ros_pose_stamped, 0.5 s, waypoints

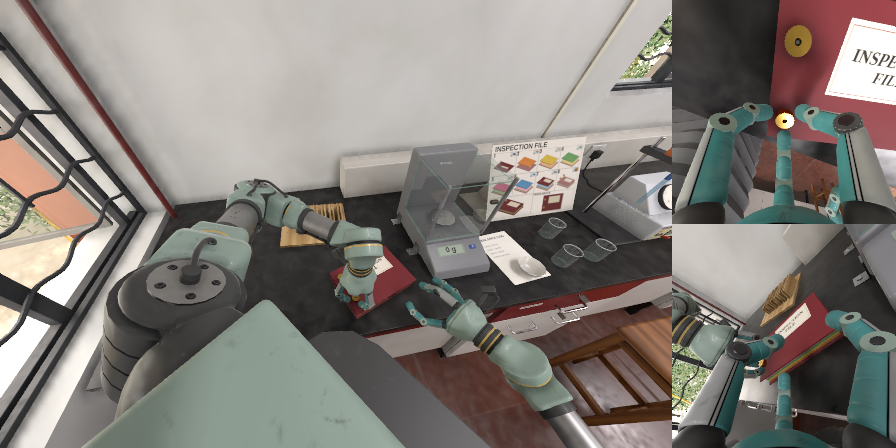R 465 88 979, 20 97 -15, 16 -19 -97, 69, tips 0 -8 147, 53 28 147, -51 30 147. L 346 223 922, 0 0 -100, 93 37 0, 31, tips 0 23 147, 20 -12 147, -21 -12 146. Base. Head 43 45. Camera 85 56 1528, 51 48 -71, 68 -73 0
right_pose: {position: {x: 0.4655, y: 0.0882, z: 0.9789}, orientation: {x: -0.760, y: 0.005, z: -0.129, w: 0.637}}
right_gripper: {position: 0.0692}
right_thumb: {thumb_x: 0.0000, thumb_y: -0.0080, thumb_z: 0.1468}
right_index: {index_x: 0.0534, index_y: 0.0282, index_z: 0.1466}
right_middle: {middle_x: -0.0512, middle_y: 0.0300, middle_z: 0.1469}
left_pose: {position: {x: 0.3459, y: 0.2233, z: 0.9222}, orientation: {x: -0.562, y: -0.827, z: -0.001, w: 0.001}}
left_gripper: {position: 0.0308}
left_thumb: {thumb_x: 0.0000, thumb_y: 0.0232, thumb_z: 0.1468}
left_index: {index_x: 0.0199, index_y: -0.0119, index_z: 0.1467}
left_middle: {middle_x: -0.0205, middle_y: -0.0119, middle_z: 0.1463}
base: {forward: 0.0000, left: 0.0000, turn_left: 0.000}
head: {pan: 0.750, tilt: 0.787}

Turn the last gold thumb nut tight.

right_pose: {position: {x: 0.4657, y: 0.0880, z: 0.9789}, orientation: {x: -0.760, y: 0.005, z: -0.129, w: 0.637}}
right_thumb: {thumb_x: 0.0000, thumb_y: -0.0080, thumb_z: 0.1471}
right_index: {index_x: 0.0533, index_y: 0.0278, index_z: 0.1466}
right_middle: {middle_x: -0.0514, middle_y: 0.0303, middle_z: 0.1469}
left_pose: {position: {x: 0.3456, y: 0.2231, z: 0.9216}, orientation: {x: 0.009, y: -1.000, z: 0.000, w: -0.001}}
left_gripper: {position: 0.0310}
left_thumb: {thumb_x: 0.0000, thumb_y: 0.0231, thumb_z: 0.1467}
left_index: {index_x: 0.0198, index_y: -0.0120, index_z: 0.1466}
left_middle: {middle_x: -0.0214, middle_y: -0.0124, middle_z: 0.1461}
base: {forward: 0.0000, left: 0.0001, turn_left: -0.001}
